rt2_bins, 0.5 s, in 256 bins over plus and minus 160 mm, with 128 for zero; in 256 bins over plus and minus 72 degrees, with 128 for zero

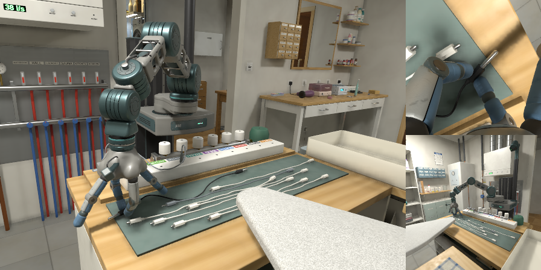R 551 -365 808, 0 0 -100, -99 -17 0, 9, tips 0 -14 157, 112 0 148, 0 14 157, -116 0 145. Base. Camera 1155 -541 1180, -80 53 -28, 54 84 4

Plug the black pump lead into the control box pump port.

0 128 128 125 128 128 128 255 128 128 128 128 128 128 128 128 128 128 128 128 128 128 128
